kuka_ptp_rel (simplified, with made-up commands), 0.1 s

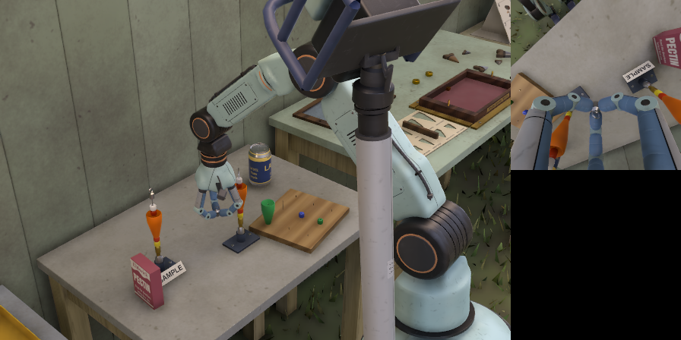R joints -10 29 96 -2 48 -20, 506 93 161, 1 0 -100, 85 52 0, 9, tips 0 -13 132, 11 6 132, -10 5 132. Torso joints 287. Base. Camera -591 917 1119, 65 -56 -52, -66 -75 -2

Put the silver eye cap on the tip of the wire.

PTP_REL {A1 0.28, A2 -0.45, A3 -0.24, A4 0.04, A5 0.62, A6 3.93}
GRIP(0.0)
